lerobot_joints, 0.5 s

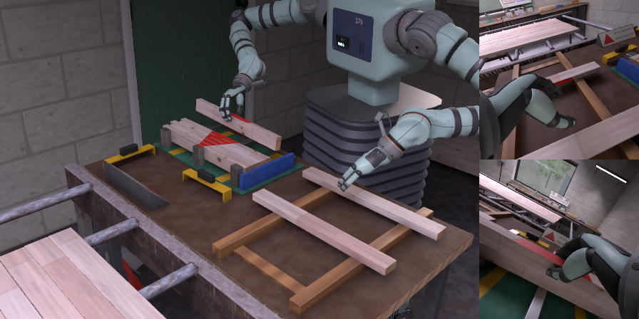R joints 49 67 -76 128 9 -49 119, 431 -119 125, 22 43 -87, 93 18 32, 16, tips 13 24 105, 18 52 105, 4 52 106. L joints -26 63 7 129 70 -51 69, 333 343 110, 7 -54 -84, -94 -31 12, 51, tips 12 -8 105, 17 -71 105, 3 -71 105. Torso joints 282. Base. Camera 1069 1177 705, -41 -80 -45, -89 45 1
{"right_j1.pos": 49.4, "right_j2.pos": 66.7, "right_j3.pos": -76.1, "right_j4.pos": 127.9, "right_j5.pos": 8.9, "right_j6.pos": -49.2, "right_j7.pos": 118.8, "right_grip.pos": 19, "right_thumb_x.pos": 13.3, "right_thumb_y.pos": 23.5, "right_thumb_z.pos": 104.5, "right_index_x.pos": 17.6, "right_index_y.pos": 51.8, "right_index_z.pos": 105.3, "right_middle_x.pos": 3.6, "right_middle_y.pos": 51.7, "right_middle_z.pos": 105.5, "left_j1.pos": -25.6, "left_j2.pos": 63.1, "left_j3.pos": 7.4, "left_j4.pos": 128.6, "left_j5.pos": 70.1, "left_j6.pos": -50.8, "left_j7.pos": 68.9, "left_grip.pos": 63, "left_thumb_x.pos": 12.3, "left_thumb_y.pos": -7.5, "left_thumb_z.pos": 104.7, "left_index_x.pos": 17.5, "left_index_y.pos": -70.9, "left_index_z.pos": 105.4, "left_middle_x.pos": 3.4, "left_middle_y.pos": -71.0, "left_middle_z.pos": 105.2, "t1.pos": 282.3, "forward.pos": 0.0, "left.pos": 0.0, "turn_left.pos": 0.0}

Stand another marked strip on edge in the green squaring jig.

{"right_j1.pos": 47.6, "right_j2.pos": 71.3, "right_j3.pos": -79.2, "right_j4.pos": 126.3, "right_j5.pos": 10.1, "right_j6.pos": -42.8, "right_j7.pos": 116.6, "right_grip.pos": 1, "right_thumb_x.pos": 15.3, "right_thumb_y.pos": 41.6, "right_thumb_z.pos": 98.5, "right_index_x.pos": 17.1, "right_index_y.pos": 42.5, "right_index_z.pos": 102.3, "right_middle_x.pos": 3.8, "right_middle_y.pos": 47.2, "right_middle_z.pos": 104.0, "left_j1.pos": -44.0, "left_j2.pos": 55.8, "left_j3.pos": 10.7, "left_j4.pos": 127.1, "left_j5.pos": 68.1, "left_j6.pos": -27.1, "left_j7.pos": 40.4, "left_grip.pos": 63, "left_thumb_x.pos": 12.3, "left_thumb_y.pos": -7.6, "left_thumb_z.pos": 104.7, "left_index_x.pos": 17.5, "left_index_y.pos": -70.7, "left_index_z.pos": 105.4, "left_middle_x.pos": 3.6, "left_middle_y.pos": -71.1, "left_middle_z.pos": 105.2, "t1.pos": 283.0, "forward.pos": 0.0, "left.pos": 0.1, "turn_left.pos": 0.0}
